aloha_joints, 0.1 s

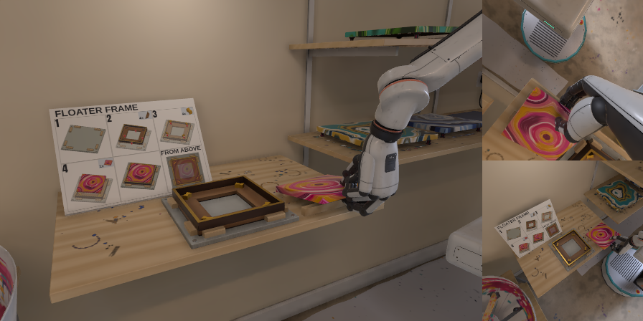R joints -58 -4 130 -36 53 -119, 392 286 905, 82 -4 -56, -56 5 -82, 20, tips 23 53 172, 32 94 176, 9 95 175, -14 58 85, -30 57 77. Torso joints 431. Base. Camera -139 953 1240, 80 -52 -30, -55 -84 -2
[-1.004, -0.072, 2.276, -0.634, 0.932, -2.070, 0.15, 0.023, 0.053, 0.172, 0.032, 0.094, 0.176, 0.009, 0.095, 0.175, -0.014, 0.058, 0.085, -0.030, 0.057, 0.077, 0.431, 0.000, 0.000, 0.000]

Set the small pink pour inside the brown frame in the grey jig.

[-1.084, -0.089, 2.333, -0.815, 0.902, -1.831, 0.00, 0.024, 0.061, 0.169, 0.032, 0.088, 0.175, 0.008, 0.090, 0.173, -0.015, 0.059, 0.081, -0.030, 0.058, 0.075, 0.431, 0.000, 0.000, 0.000]
